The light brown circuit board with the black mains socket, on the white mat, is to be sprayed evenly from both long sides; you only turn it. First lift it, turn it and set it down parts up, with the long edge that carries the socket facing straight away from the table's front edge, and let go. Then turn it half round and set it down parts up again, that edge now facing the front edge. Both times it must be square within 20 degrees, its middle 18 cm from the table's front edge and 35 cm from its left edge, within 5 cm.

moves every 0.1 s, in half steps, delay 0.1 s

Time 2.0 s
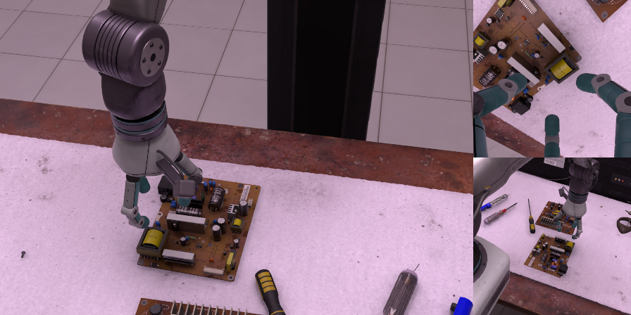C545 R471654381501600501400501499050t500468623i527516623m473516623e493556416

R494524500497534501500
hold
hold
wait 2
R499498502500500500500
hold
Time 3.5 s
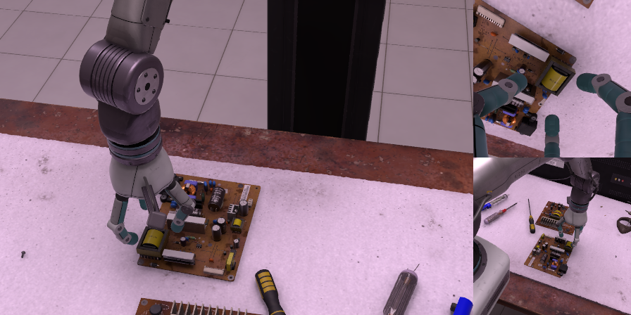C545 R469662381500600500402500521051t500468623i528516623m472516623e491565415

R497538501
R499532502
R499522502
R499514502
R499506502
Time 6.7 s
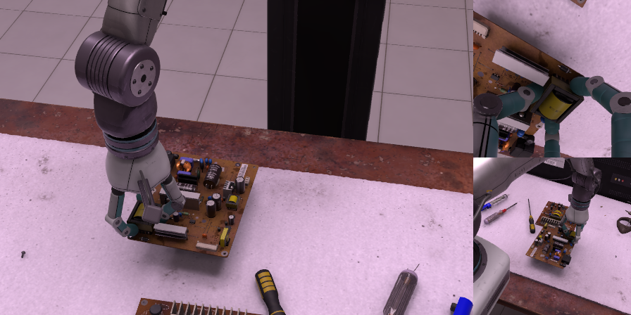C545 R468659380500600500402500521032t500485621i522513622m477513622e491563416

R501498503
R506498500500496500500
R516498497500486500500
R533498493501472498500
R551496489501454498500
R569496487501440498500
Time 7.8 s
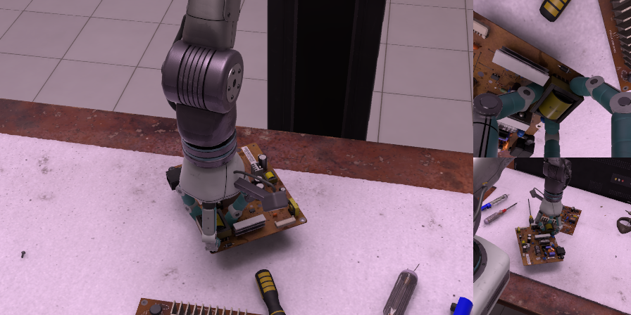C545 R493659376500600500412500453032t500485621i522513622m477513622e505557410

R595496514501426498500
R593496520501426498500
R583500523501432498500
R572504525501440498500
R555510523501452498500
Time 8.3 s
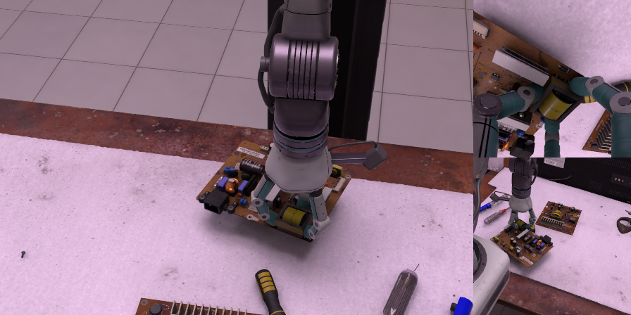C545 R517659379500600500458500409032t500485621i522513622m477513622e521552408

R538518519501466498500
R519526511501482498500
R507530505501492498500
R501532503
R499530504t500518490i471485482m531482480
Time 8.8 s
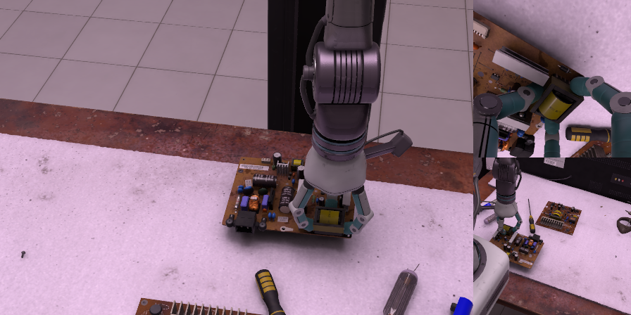C545 R526664383500600500484500401032t500485621i522513622m477513622e527556406

R499524504i471485482
R499520504i471485482
R499512502i471485482
Ri471485482
R497500501500500500500i471485482
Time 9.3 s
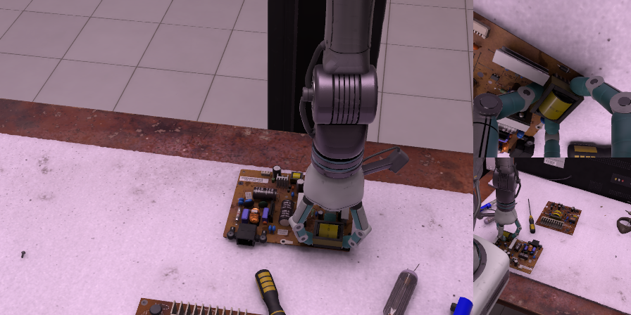C545 R527671383500600500484500401032t500485621i522513622m477513622e527561405

Ri470485482
Ri470485482
Ri470485482
Ri470485482
Ri470485482
R497498501i470485482
Rt500517491i470485482
Ri470485482
Ri470485482m531483480
Rt500513493i476488488m524486487
Rt500505498i491496497m509495497
Rt500499500i501500500m499500500
Rt500497500i502501500m498501500
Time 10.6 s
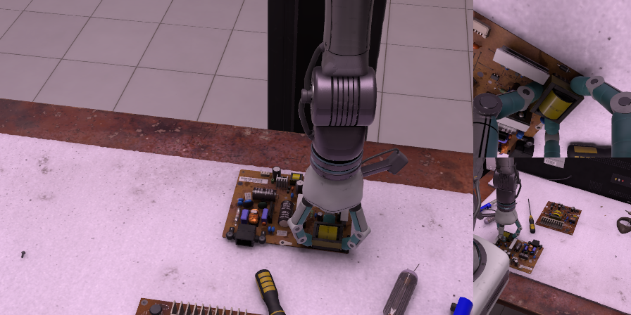C545 R526671383500600500484500401033t500484622i523513622m476514622e527562405

Rt500495500i503502500m496502500
Rt500486500i507504500m493504500
Rt500488501i507504501
Rt500491501i503502501m498501501
Ri499499501m502499501
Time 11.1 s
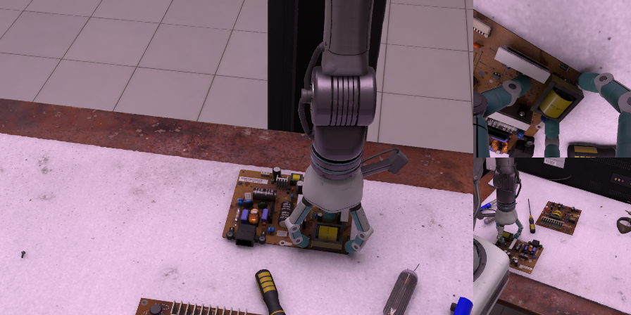C545 R526671383500600500484500401051t500471622i529517623m470517622e527562405

R499488502
R499474502i498499500
R499452502
R499438502
R497438501
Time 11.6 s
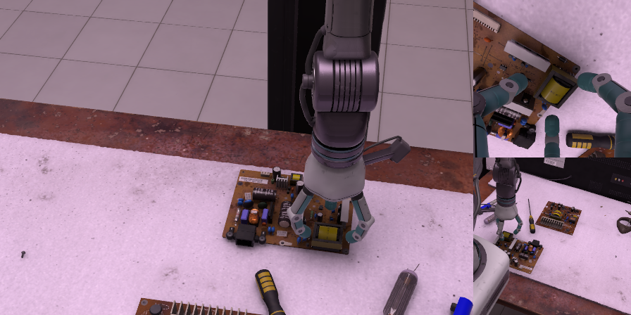C545 R526665383500600500484500401051t500468623i528516624m472516623e527557406

R497452501
R497472501
hold
R499498502
hold
R499502502
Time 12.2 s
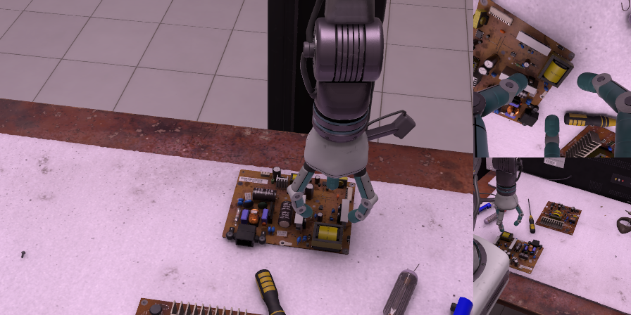C545 R526656383500600500484500401051t500468623i528516623m472516623e527549409

R497516501498504499500
R498534499
R498548499500504500500
R498554499
R498546499500502500500
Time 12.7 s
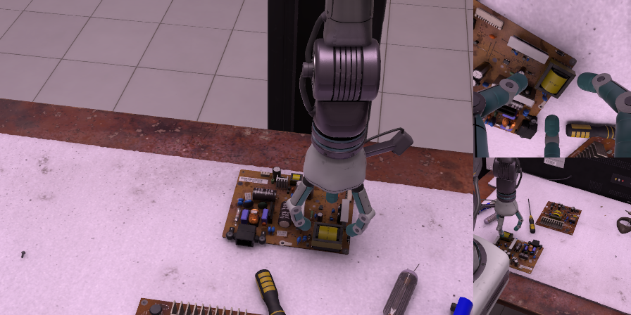C545 R526664382500600500482500402051t500468623i528516623m472516623e527554407

R499536502
R499524502
R499514502
R499506502
hold
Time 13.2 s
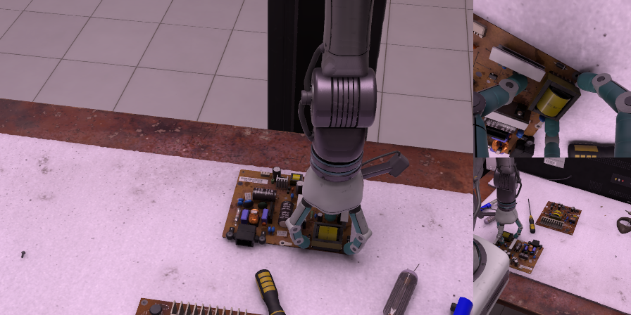C545 R526671382500600500481500402051t500468623i528516623m472516623e527562405

hold
hold
Rt500505500i495497500m505497500
hold
Rt500505500i495497500m505497500
Rt500505500m505497500
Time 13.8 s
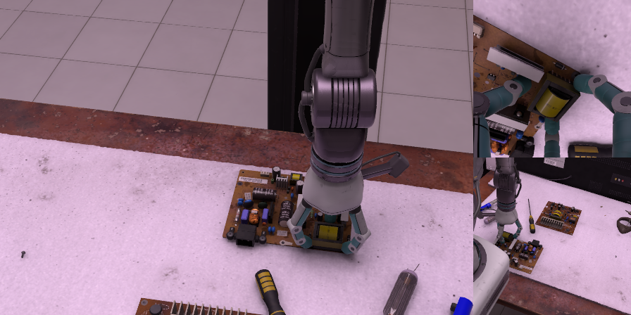C545 R526671382500600500481500402044t500472623i525514624m475515624e527562405

Rt500505500i499500499m501500499
Rt500505500
Rt500505500
Rt500505500
Rt500504499i494497499m506497499
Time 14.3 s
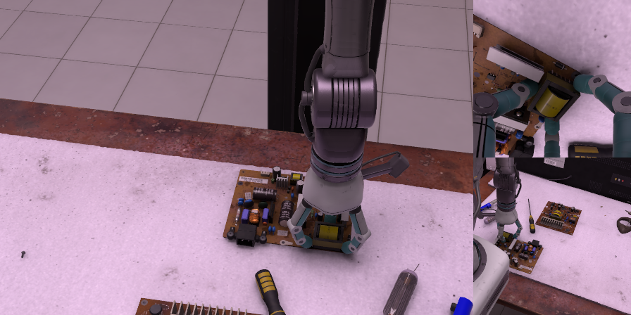C545 R526671382500600500481500402039t500479624i525514623m475515623e527562405

R497498501t500513494i482489493m519489493
Rt500521488i471484484m530483484
Rt500524486i469482480m533481479
R499494502t500522487m534481479
R499488502i470483481m534481478
R499474504i470484482
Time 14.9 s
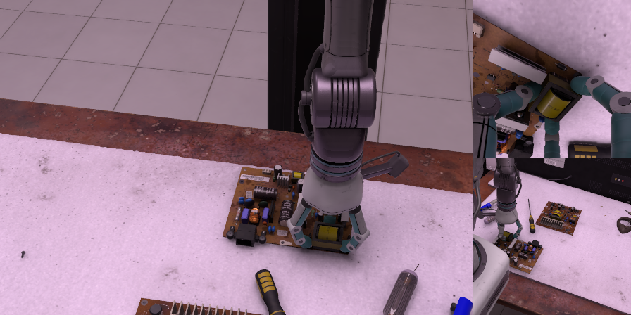C545 R526671382500600500481500402035t500482622i522513622m475515623e527562405

R499458504t500521488i471484482
R499448502i471485483
R499446502i471485483
R497458501i471485483
R497478501i470485483
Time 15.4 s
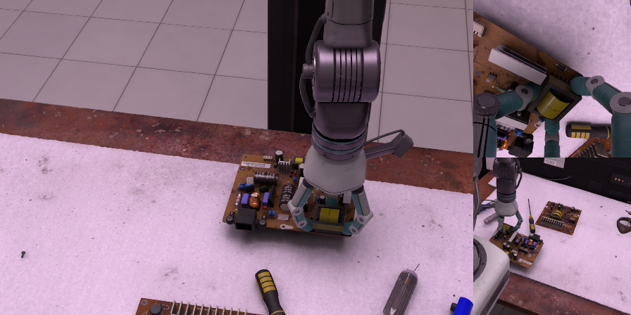C545 R526661382500600500481500402035t500482622i522513622m475515623e527553407

R499492502i470485483
Ri470486483m534481477
Ri470486483m534481477
R496498500500506500500i470486483m534481477
R491498496500514500500i470486483m535481477
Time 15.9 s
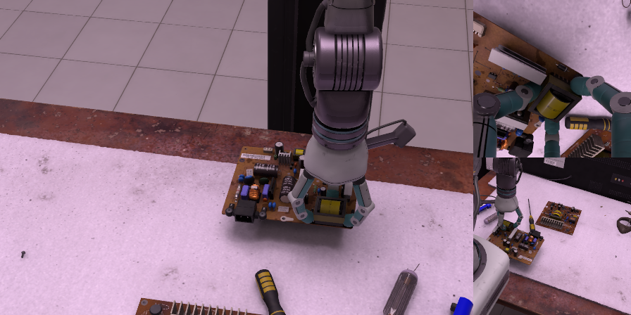C545 R526659382500600500481500402035t500482622i522513622m475515623e527551408

R482498491500528500500i470486483m535481477
R473496488500546500500i470487483m535481477
R464496487500562500500i470487483m535481477
R457498488500572500500i470487483m535481477
R453498493500576500500i469487483m535481477
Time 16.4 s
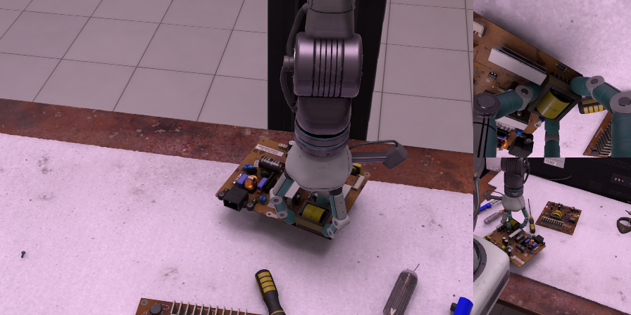C545 R520659379500600500446500416035t500482622i522513622m475515623e524552408

R451498501500576500500i469487483m535481477
R450498507500578500500i469488483m535481477
R453498512500578500500i469488483m535481477
R456498520500578500500i469488483m535481476
R459496525500578500500i469488483m535481476
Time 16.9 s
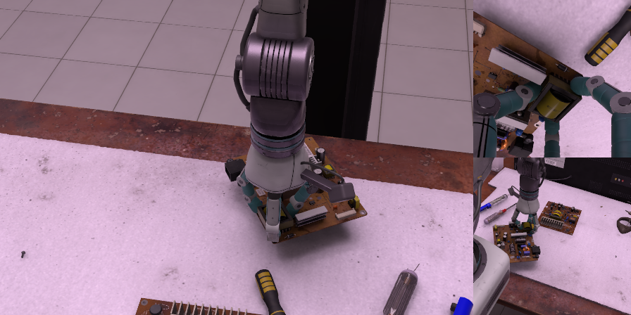C545 R508659380500600500405500469035t500482622i522513622m475515623e515553409

R461496530502578501500t499520489i469488483m535481476
R465496536502578501500t499520489i469488483m535481476
R470498540502578501500t499520489i469488484m535481476
R477498545500578500500t499520489i469489484m535481476
R482498547499578502500t499520489i469489483m536481475
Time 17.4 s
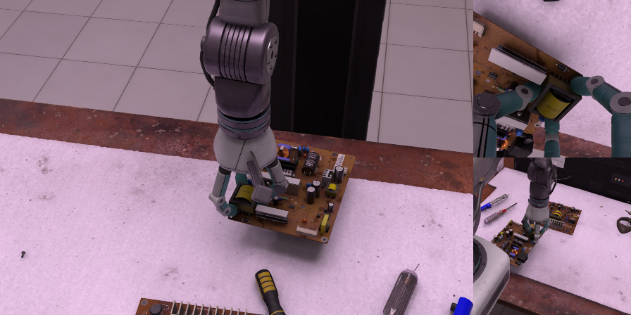C545 R499659388500600500407500537035t500482622i522513622m475515623e508551412

R489496547500578500500t499520489i469489483m536481475
R494498549502578501500t499520489i469489484m536481475
R503498550502578501500t499520489i469489484m536481475
R510496548502578501500t499520489i469489484m536481475
R515496546502576501500t499520490i469489484m536481475
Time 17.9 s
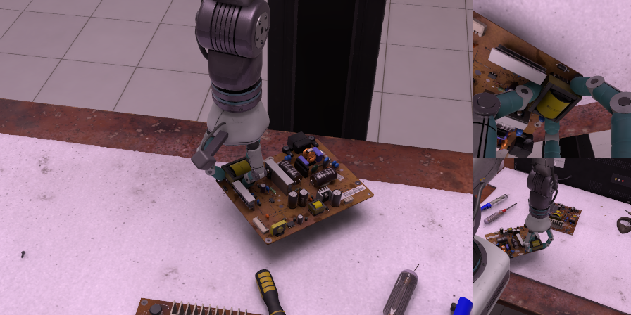C545 R498659400500600500452500588035t500482622i522513622m475515623e504547415

R517500541502570501500t499519490i469489484m536481475
R519504535500562500500t499519490i469490484m536481475
R518510526500550500500t499520489i469490484m536481475
R513518518500536500500t499520489i469490484m536481474
R507526509500520500500t499519490i469490485m536481475
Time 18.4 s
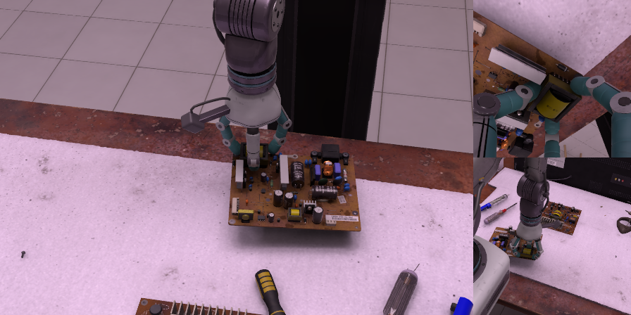C545 R502660408500600500504500600035t500482622i522513622m475515623e505546415

R502532505t499519490i469490485m536481475
R499534502t499519490i469490485m536481475
R499532502t499519490i469490485m536481475
R499526504t499519490i469490485m536481475
R499520504t499519490i469491485m536481475
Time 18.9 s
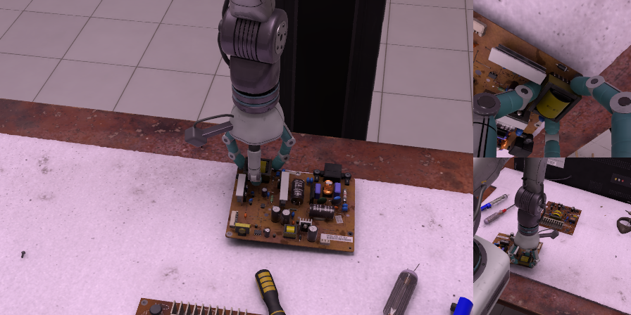C545 R503669409500600500510500600035t500482622i522513622m475515623e504554411

R497512501t499519490i469491484m536481474
Rt499519490i469491484m536481474
R499500502t499519490i469491484m535481475
Rt499519490i468491484m535481476
Rt499518490i468491484m535481476
R499500502t499510496i484494494m520489491
Rt500500501i499500500m501500500
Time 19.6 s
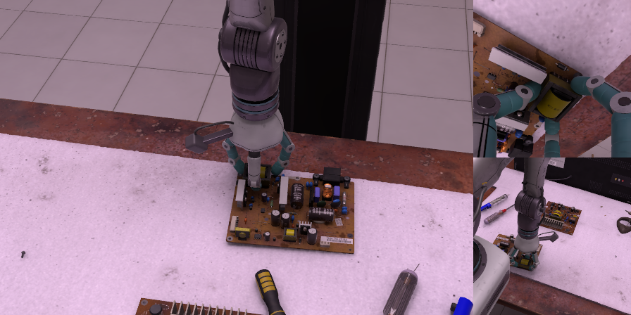C545 R503671409500600500510500600035t500482622i523513622m475515623e504557411

Rt500498500i502501500m498501500
Rt500496500i503502500m496502500
Rt500488500i506503500m493504500
Ri506503500m496502500
Ri501501500m501500500
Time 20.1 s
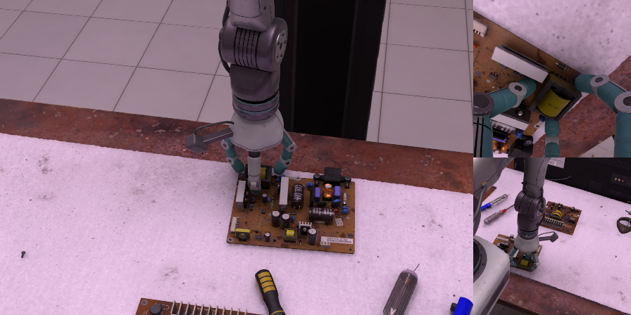C545 R503671409500600500510500600049t500473623i527516623m470517624e504558411

Rt500497500
R499494502
R499482502t500499500
R498462499
R498440499
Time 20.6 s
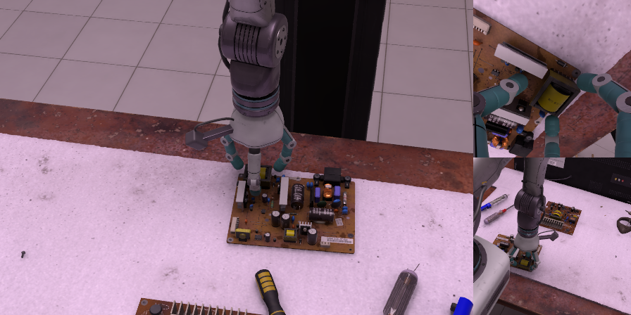C545 R503669409500600500510500600051t500468623i528516623m472516624e504556411

R501420509
R507404522500502500500
R511400538
R517404551
R518420556
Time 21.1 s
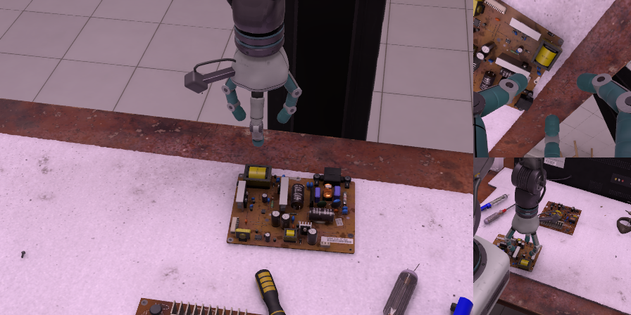C545 R505647414500600500510500599051t500468623i528516623m472516624e507536420

R515440551
R509464538
R504486518
hold
hold
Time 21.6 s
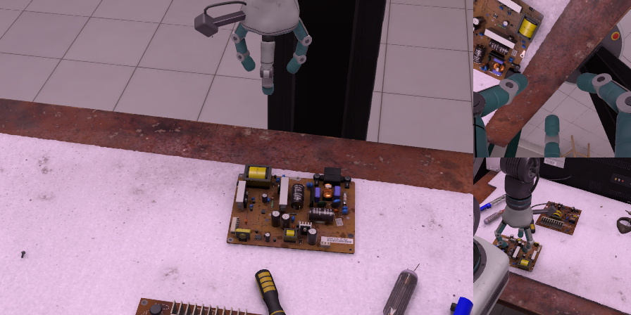C545 R508636423500600500510500599051t500468623i528516623m472516624e511523431

hold
hold
hold
hold
hold
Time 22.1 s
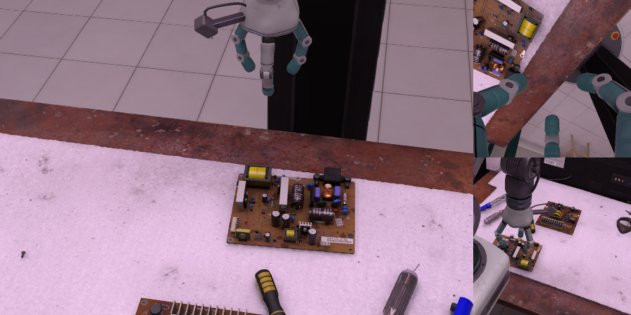C545 R508637423500600500510500599051t500468623i528516623m472516624e511523431

hold
hold
hold
hold
hold
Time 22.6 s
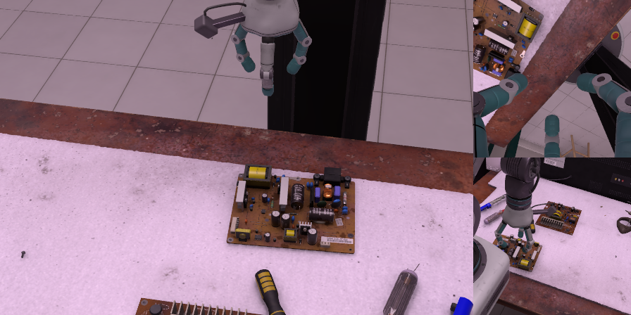C545 R508637423500600500510500599051t500468623i528516623m472516624e511523431

done
